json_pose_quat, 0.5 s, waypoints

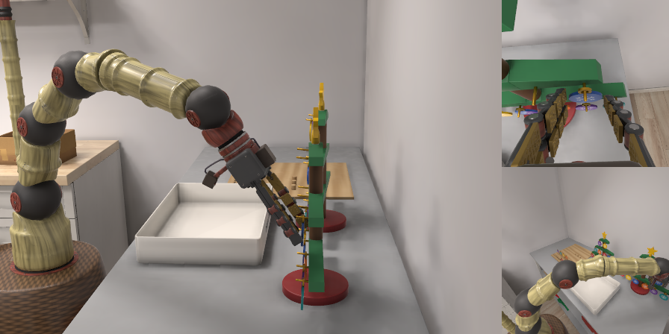R 604 -579 1016, 53 -18 -83, -32 -95 0, 53. Base. Camera 351 -1554 1410, 17 95 -26, 98 -18 -3
{"arm": {"position": [0.604, -0.579, 1.016], "rotation": [0.048, 0.943, -0.155, 0.289], "gripper": 0.053}, "base": [0.000, 0.000, 0.000]}

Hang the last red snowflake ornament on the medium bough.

{"arm": {"position": [0.572, -0.567, 1.047], "rotation": [0.049, 0.943, -0.155, 0.290]}}
